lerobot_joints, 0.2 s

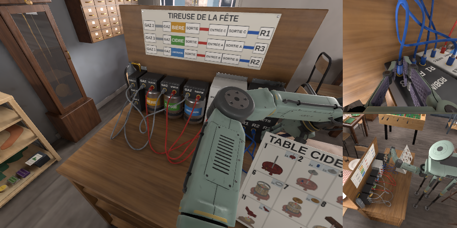R joints -7 105 101 78 -85 -105 -62, 795 -188 88, 21 49 -85, 1 87 50, 15. Torso joints 602. Base. Camera 235 33 563, 72 30 -63, 38 -92 0
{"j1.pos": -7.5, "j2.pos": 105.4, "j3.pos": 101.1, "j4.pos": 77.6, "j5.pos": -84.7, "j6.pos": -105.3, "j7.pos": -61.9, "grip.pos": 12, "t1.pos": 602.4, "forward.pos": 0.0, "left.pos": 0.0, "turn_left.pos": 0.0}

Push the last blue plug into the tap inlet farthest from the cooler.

{"j1.pos": -6.4, "j2.pos": 104.9, "j3.pos": 101.5, "j4.pos": 74.4, "j5.pos": -83.6, "j6.pos": -104.7, "j7.pos": -59.8, "grip.pos": 0, "t1.pos": 602.3, "forward.pos": 0.0, "left.pos": 0.0, "turn_left.pos": 0.0}
